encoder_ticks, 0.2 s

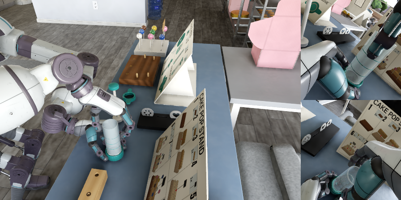R joints -24 108 70 114 76 -75 55, 711 -393 130, -8 2 -100, 98 -21 -8, 66, tips 21 15 153, 33 101 155, 9 101 154. L joints 106 -4 -89 99 3 -90 157, 706 -389 16, 52 -71 -47, -81 -59 0, 38, tips 22 -18 153, 21 -96 155, 9 -55 79. Torso joints 290. Base. Camera 805 -954 667, 5 79 -61, 100 -8 -1
1776,3275,2846,3349,2911,1189,2678,66,21,15,153,33,101,155,9,101,154,3254,2008,1031,3171,2080,1024,3835,38,22,-18,153,21,-96,155,9,-55,79,290,0,0,2048

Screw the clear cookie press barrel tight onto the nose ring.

1760,3262,2861,3296,3046,1269,2368,66,21,15,153,33,101,155,9,101,154,3254,2008,1030,3170,2079,1024,3835,23,22,-29,152,22,-84,154,9,-55,79,291,0,0,2048
